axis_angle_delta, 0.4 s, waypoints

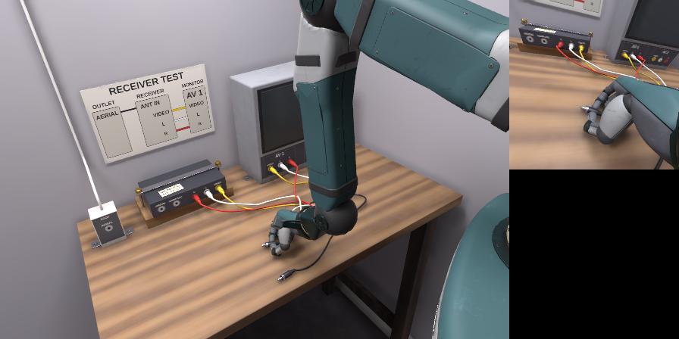R 510 -104 -4, 38 31 -87, 64 -77 0, 1, tips 18 34 106, 19 57 108, 7 45 64. Camera 151 368 568, 54 -66 -52, -80 -59 -8

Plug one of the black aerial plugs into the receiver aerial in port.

position: 0.4 0.1 0.1; rotation: 0.50 -0.70 -0.51 27.8; gripper: 0.0; thumb: 0.0 0.2 -0.1; index: 0.1 -0.3 -0.1; middle: 0.0 0.0 0.0
